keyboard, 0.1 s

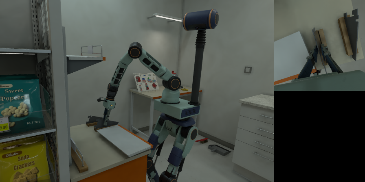R -235 525 1276, -20 97 -12, -53 0 85, 16. Base. Camera 585, 1 20 98, 100 -3 0

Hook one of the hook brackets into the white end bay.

> d1 k2 j3
